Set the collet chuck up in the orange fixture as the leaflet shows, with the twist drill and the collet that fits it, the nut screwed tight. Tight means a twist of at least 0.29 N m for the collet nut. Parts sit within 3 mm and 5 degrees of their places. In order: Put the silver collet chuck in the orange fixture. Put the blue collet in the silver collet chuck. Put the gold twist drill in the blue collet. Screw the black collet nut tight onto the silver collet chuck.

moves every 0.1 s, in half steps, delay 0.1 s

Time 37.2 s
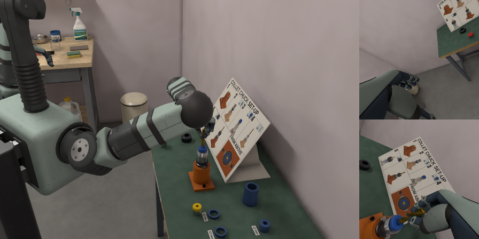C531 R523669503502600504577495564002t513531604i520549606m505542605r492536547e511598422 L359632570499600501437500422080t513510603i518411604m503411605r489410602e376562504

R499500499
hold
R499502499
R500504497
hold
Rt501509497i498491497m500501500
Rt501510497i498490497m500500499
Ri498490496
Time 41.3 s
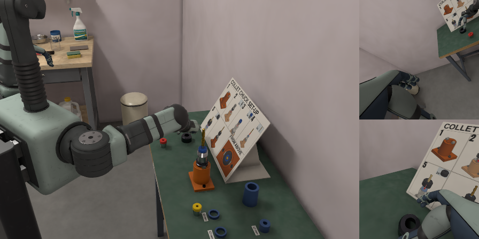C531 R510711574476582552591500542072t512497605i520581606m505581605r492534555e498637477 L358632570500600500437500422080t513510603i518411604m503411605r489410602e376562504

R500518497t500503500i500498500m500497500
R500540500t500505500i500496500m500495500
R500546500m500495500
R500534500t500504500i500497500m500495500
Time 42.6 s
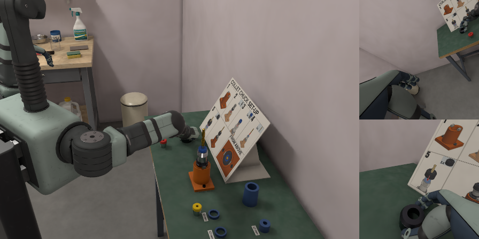C531 R510721575476582552591500542048t513507605i520568606m505568606r492534555e495644479 L358632570500600500437500422080t513510603i518411604m503411605r489410602e376562504

Ri500496500
Ri500495500
Rt500506499i499498499m500497499
Rt501516498i499493499m500492498r500500498
Rt502526496i499489498m500488497
Rt502526496i499487498m500488497r500500497
Rt502527495i499485498m500486497
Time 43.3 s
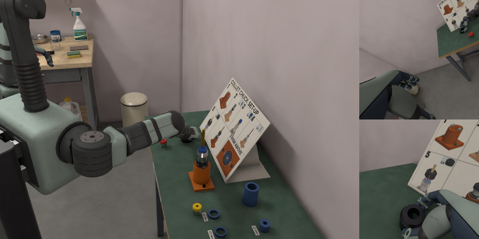C531 R510721575475582552591500542043t512510604i520567605m505566605r492534553e495644479 L358632570500600500437500422080t513510603i518411604m503411605r489410602e376562504

Rr500500498
R500496497i499485497r500500498
R500476497r500500498
R500450494
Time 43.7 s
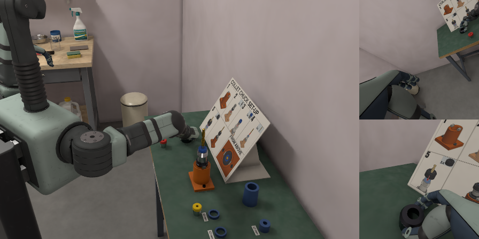C531 R510720575475582552591500542043t512510605i520566605m505565605r492534551e495644479 L359632570500600500437500422080t513510603i518411604m503411605r489410602e376562504

R503424480500498500500r500500498e534450472
R506408463500494500500e546436458
R513408442500490500500
R515416427500488500500t503527494r500501499
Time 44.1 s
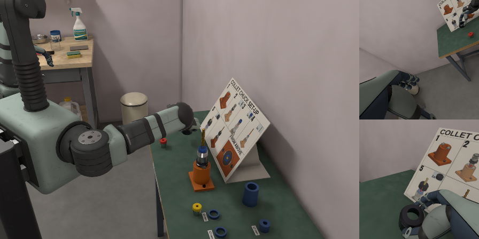C531 R511704570474582552589500545043t512510605i521565605m505565605r492534549e502633473 L358632571500600500437500422080t513510603i518411604m503411605r489410602e376561504

R516424419500486500500
R518424418500486500500
R516426417499486501500r500501499
R516426417499486501500
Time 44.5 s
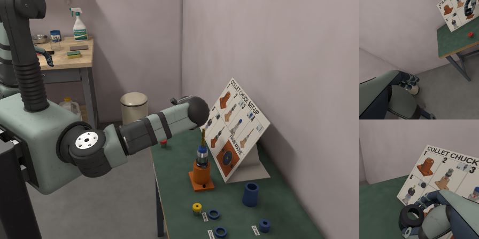C531 R514688553470582549585499553043t512510605i521565605m505565605r492535548e512619455 L359632570500600500437500422080t513510603i518411604m503411605r489410602e376561504

R516426417500484503500
R516426417500484500500
R516426417500486500500e508484402
R518426418499486501500
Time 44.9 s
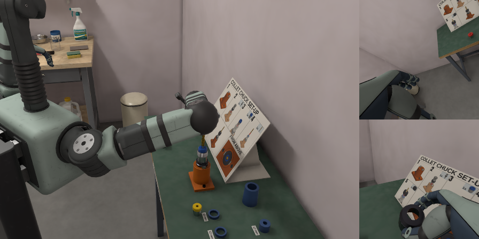C531 R518670533464582545578499563043t512510605i521565605m505565605r492536547e516610428 L359632570500600500437500422080t513510603i518411604m503411605r489410602e376562504

R516426419499484501500
R515426418500484500500
R515426418500486500500
R515430418499486501500
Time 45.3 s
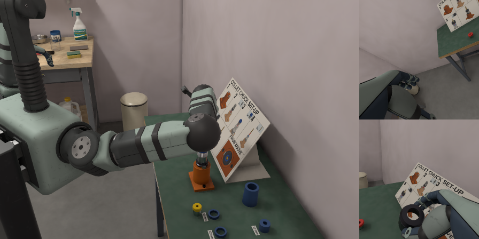C531 R521657518460582542572499570043t512510605i521565605m505565605r492536547e515609414 L359632570500600500437500422080t513510603i518411604m503411605r489410602e376562504

R515454421499486501500
R515488429500486500500
R510518453
R503534480
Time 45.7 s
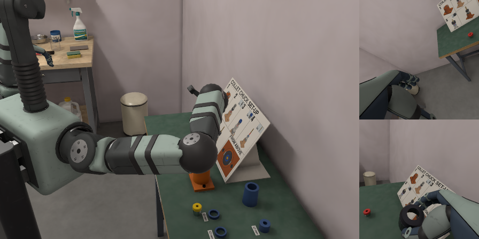C531 R524650503457582538565499576043t512510605i521565605m505565605r492536547e512613399 L359632570500600501437500422080t513510603i518411604m503411605r489410602e376562504

R499526496
hold
hold
hold
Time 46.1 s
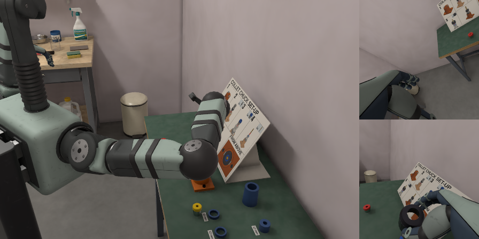C531 R524655502456582537565500576043t512510605i521565605m505565605r492536547e512616397 L359632570499600500437500422080t513510603i518411604m503411605r489410602e376562504

hold
hold
R497498500t504528494i498487498r499501500
R496498501
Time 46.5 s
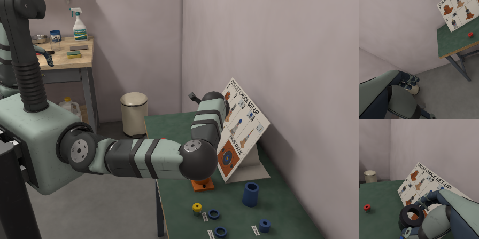C531 R524655501456582537565500576043t512510605i521565605m505565605r492536547e512616397 L359632570499600501437500422080t513510603i518411604m503411605r489410602e376562504

hold
hold
hold
R500514500
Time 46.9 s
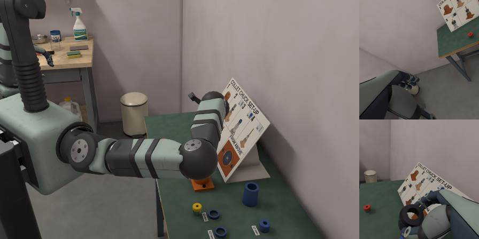C531 R524655502456582537565500576043t514510605i520566605m505565605r491537547e512616397 L359632570499600501437500422080t513510603i518411604m503411605r489410602e376562504

R501532501
R500550500
R497558500t501527494
R497564500
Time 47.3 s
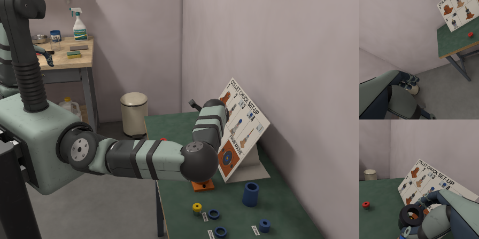C531 R525663502456582537564500576043t514510605i520566605m505565605r491537547e512618397 L359632570499600501437500422080t513510603i518411604m503411605r489410602e376562504

R499560499
R497552497499500499500
R497540497
R496522499
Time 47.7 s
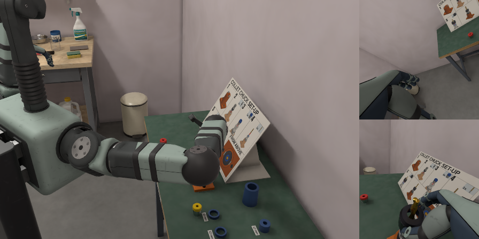C531 R525676502456582537564500577043t514510605i520566605m505565605r491537547e514622398 L359632570499600501437500422080t513510603i518411604m503411605r489410602e376562504

hold
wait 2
R499498499
R499502499501500499500
R497506497t500527494
